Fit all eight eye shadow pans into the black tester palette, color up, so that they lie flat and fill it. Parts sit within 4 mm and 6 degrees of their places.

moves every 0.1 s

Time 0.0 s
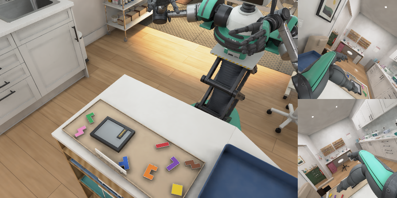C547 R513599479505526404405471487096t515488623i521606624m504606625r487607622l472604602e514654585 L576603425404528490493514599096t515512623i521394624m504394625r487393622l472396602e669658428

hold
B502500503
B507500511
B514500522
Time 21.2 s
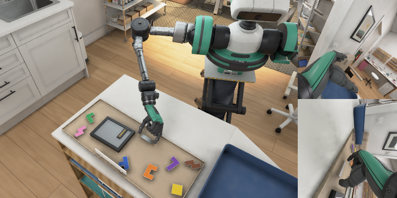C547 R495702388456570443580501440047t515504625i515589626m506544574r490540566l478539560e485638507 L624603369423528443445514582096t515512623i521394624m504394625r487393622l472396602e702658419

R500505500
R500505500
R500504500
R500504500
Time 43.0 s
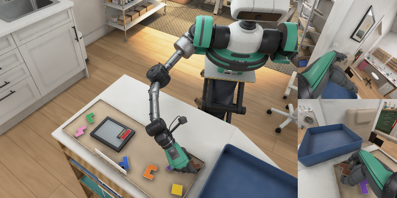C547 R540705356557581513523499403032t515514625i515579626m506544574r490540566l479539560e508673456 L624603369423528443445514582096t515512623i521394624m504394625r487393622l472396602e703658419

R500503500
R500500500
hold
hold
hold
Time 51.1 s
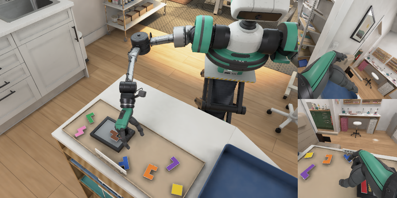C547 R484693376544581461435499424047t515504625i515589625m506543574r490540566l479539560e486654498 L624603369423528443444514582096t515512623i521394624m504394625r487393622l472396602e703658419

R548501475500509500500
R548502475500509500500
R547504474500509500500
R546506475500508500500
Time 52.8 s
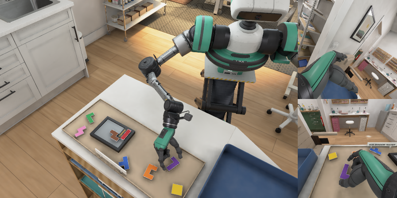C547 R519701357535581452420499440047t515504625i515589625m506543574r490540566l479539560e497676476 L624603369423528443445514582096t515512623i521394624m504394625r487393622l472396602e702658419

R500504501
R500504501500499500500
R500505500
R500505500
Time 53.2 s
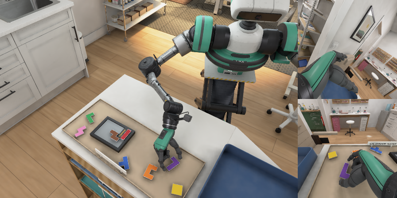C547 R519703357536581453421499439047t515504625i515589625m506543574r490540566l479539560e497676476 L624603369423528443445514582096t515512623i521394624m504394625r487393622l472396602e702658419

R500505500
R500504500
R500503500
R500503501
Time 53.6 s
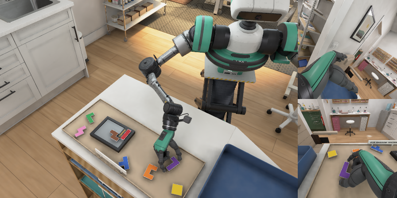C547 R519705357536580453421499439047t515504625i515589625m506543574r490540566l479539560e498677476 L624603369423528443445514582096t515512623i521394624m504394625r487393622l472396602e702658419

R500504501
R500499500
hold
hold
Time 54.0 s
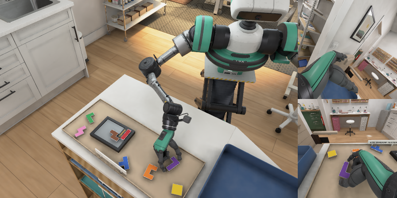C547 R519705357536581453421500439047t515505625i515589625m506543574r490540566l479539560e498677477 L624603369423528443445514582096t515512623i521394624m504394625r487393622l472396602e702658419

hold
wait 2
Rt500502500i500495501
R500499500t500503500i500494501
Rt500503500i500495500
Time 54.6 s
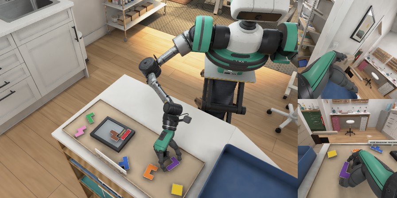C547 R519705357536581453421499439045t515505625i515587626m506543574r490540566l479539560e498677477 L624603369423528443445514582096t515512623i521394624m504394625r487393622l472396602e702658419

Rt500503500
Rt500503500i500497500
Rt500503500i500495500
Rt500503500
Rt501500500i500499500
Rt501505500i501496500m500500499r500500499l500500499
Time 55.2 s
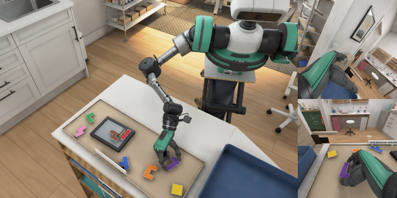C547 R519705357536581453421499439038t515509625i515581626m506543574r490540566l479539560e498677476 L624603369423528443445514582096t515512623i521394624m504394625r487393622l472396602e702658419

Ri501495500m500500497r500500497l500500497
Rt500506500
Ri500494499m500500497r500500497l501500497
R500498501m500500497r500500497
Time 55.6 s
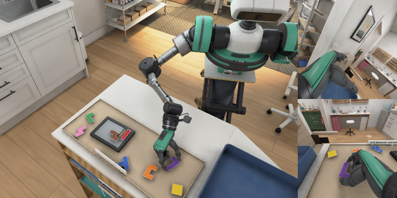C547 R519705357536581453421499439037t515510625i515580626m506543571r490540563l479539556e498677476 L624603369423528443445514582096t515512623i521394624m504394625r487393622l472396602e702658419

R495493503500502500500m500500497l500501498
R487487506500506500500m500500497r500501498l500501498
R476483512500512500500
R466483517500518500500
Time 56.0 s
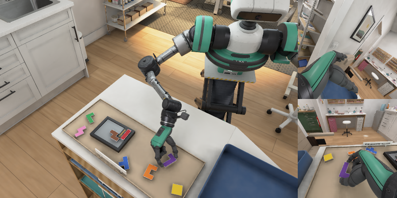C547 R514700359531580450415499447037t515510625i515580625m506543567r490541560l479540554e496675478 L624603369423528443445514582096t515512623i521394624m504394625r487393622l472396602e702658419

R459486520501524500500
R456488521500527500500
R454490521500528500500e495493505
R454493521500529500500e497494502
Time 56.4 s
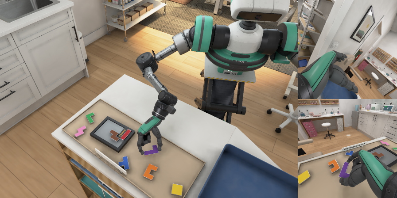C547 R495695368511580442402500481037t515510625i515580625m506543567r490541560l479540554e494672482 L624603369423528443445514582096t515512623i521394624m504394625r487393622l472396602e702658419

R454494521500529500500e499497498
R455496520501529500500e501500495
R455498520501529501500e502501492
R456499519500528501500e504501490
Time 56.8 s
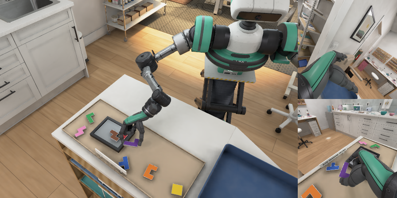C547 R475693376486581442402499522037t515510625i515580625m506543567r490541560l479540554e493671481 L624603369423528443445514582096t515512623i521394624m504394625r487393622l472396602e702658419

R461503516500525500500e504502490
R468505513500520500500
R479507509501514500500
R487507506501509501500
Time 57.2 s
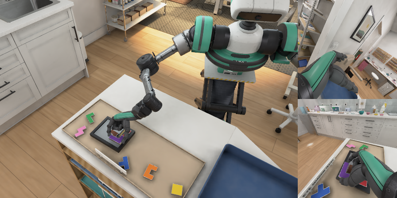C547 R460695382470581449413499550037t515510625i515580625m506543567r490541560l479540554e495672478 L624603369423528443445514582096t515512623i521394624m504394625r487393622l472396602e702658419

R494506503
R498503501
R499501501
hold
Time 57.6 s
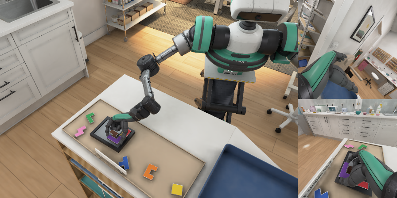C547 R459697383468581450415498553037t515510625i515580625m506543567r490541560l479540554e495673477 L624603369423528443445514582096t515512623i521394624m504394625r487393622l472396602e702658419

R500500500
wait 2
R500500500
R500501499499499499500
R500502499
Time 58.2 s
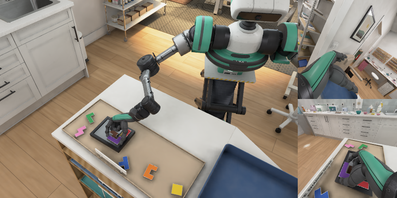C547 R459697383469580449414499552037t515510625i515580625m506543567r490541560l479540554e495673477 L624603369423528443445514582096t515512623i521394624m504394625r487393622l472396602e702658419

R500503500
R500504501
R500505500
R500504500
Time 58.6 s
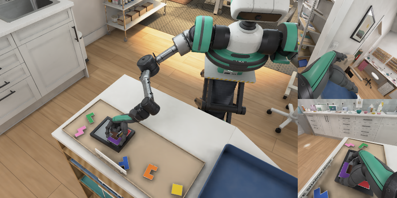C547 R459699383469580449414499552037t515510625i515580625m506543567r490541560l479540554e495673478 L624603369423528443445514582096t515512623i521394624m504394625r487393622l472396602e702658419

R500503500t499506499r500501499
hold
hold
hold
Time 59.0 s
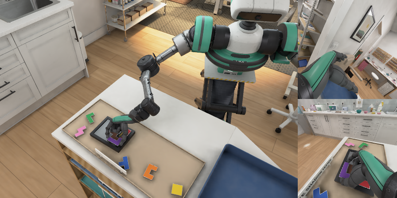C547 R459700383469580449414499552037t514510624i515580625m506543567r490542559l479540554e496674478 L624603369423528443445514582096t515512623i521394624m504394625r487393622l472396602e702658419

R500500500t501504500i501496500
Rt500501500i500499500
Rt500499500i500501500
Rt500499500i500501500
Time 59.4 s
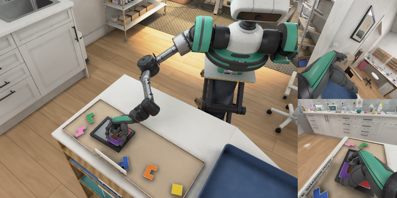C547 R459700383469580449414499552038t514509624i515581625m506543567r490542559l479540554e496674478 L624603369423528443445514582096t515512623i521394624m504394625r487393622l472396602e702658419

Rt500498500i500502500
Rt500497500i500502500
R500498501i500505500m500500502r500500501l500500501
R500496501t501499500m500500504r500500502l500500502
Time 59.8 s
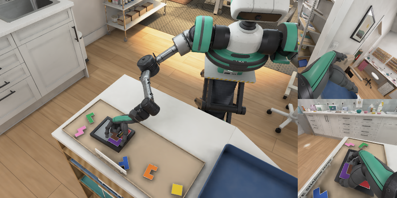C547 R459700383469580449414499552043t514506624i515585625m506543568r490542560l478540554e496674478 L624603369423528443445514582096t515512623i521394624m504394625r487393622l472396602e702658419

R500493500m500500505
R500492500m500500505r500500502l500500502
Rt500501500r500500502
Rl500500502
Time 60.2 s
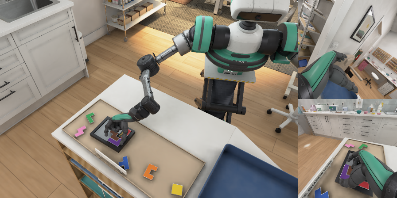C547 R459697383469580449414499552043t515507624i515587625m506543574r490542563l478540557e495673478 L624603369423528443445514582096t515512623i521394624m504394625r487393622l472396602e702658419

Rm500500501r500500502
hold
R499498501t500503500i500497500r500499503l501499502
R494493503500496500500t500506500i500495500
R486488507500491500500i500495500
R476488512500484500500t500505500i500495500
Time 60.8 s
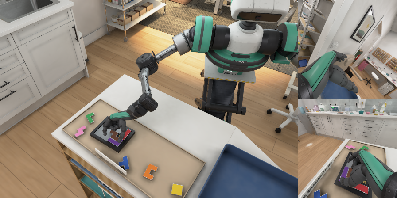C547 R456695384472581448412499547036t515511624i515582625m506543574r490541566l479539559e493671481 L624603369423528443445514582096t515512623i521394624m504394625r487393622l472396602e702658419

R468491516500478500500i500496500e480469545
R463495518499472500500t500501500i500498500e479452552
R460497519499469500500t500501500i500498500
R461500518500467499500i500501500
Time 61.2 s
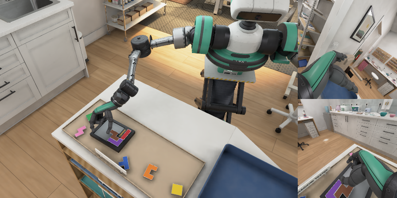C547 R444693390489580441401499517032t515514624i515579625m506543574r490540566l479539559e485654500 L624603369423528443445514582096t515512623i521394624m504394625r487393622l472396602e702658419

R462500517500468499500i500501500
R466500514499473500500
R470501512498479501500
R473504511499482501500
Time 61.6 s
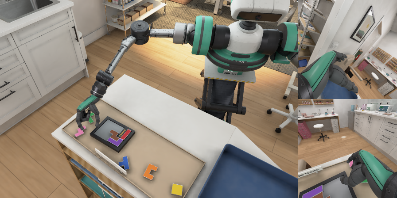C547 R429694396517580443404500472032t515514624i515579625m506543574r490540566l479539559e485641505 L624603369423528443445514582096t515512623i521394624m504394625r487393622l472396602e702658419

R474505510499481501500
R473508511500480500500
R479512509500482500500
R488514504500487500500
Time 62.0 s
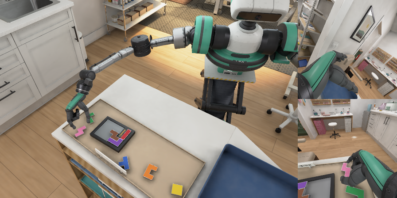C547 R419697401532580448415500448032t515514624i515579625m506543574r490540566l479539559e486657496 L624603369423528443445514582096t515512623i521394624m504394625r487393622l472396602e702658419

R494511502500492501500
R498506501
R499502501
hold
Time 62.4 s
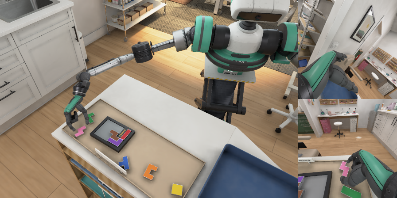C547 R417700402535580451419499442032t515514624i515579625m506543574r490540566l479539559e487660490 L624603369423528443445514582096t515512623i521394624m504394625r487393622l472396602e702658419

hold
hold
hold
R500502501
R500504501
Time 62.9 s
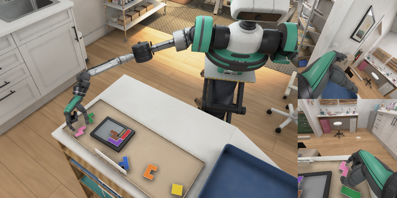C547 R417700402535580451419499442032t515514624i515579625m506543574r490540566l479539559e487660490 L624603369423528443445514582096t515512623i521394624m504394625r487393622l472396602e702658419

R500505501
R500505501500501500500
R500505500
R500505500
